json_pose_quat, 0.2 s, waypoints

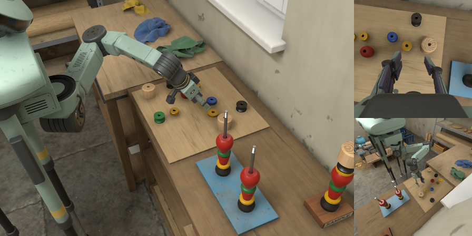R 696 -41 129, 52 3 -86, 7 -100 0, 56. Base. Camera 217 -881 953, 30 67 -68, 89 -46 -6
{"arm": {"position": [0.696, -0.041, 0.129], "rotation": [0.008, -0.962, -0.035, -0.269], "gripper": 0.056}, "base": [0.000, 0.000, 0.000]}

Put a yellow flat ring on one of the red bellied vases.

{"arm": {"position": [0.738, -0.013, 0.084], "rotation": [0.013, -0.961, -0.042, -0.272]}}
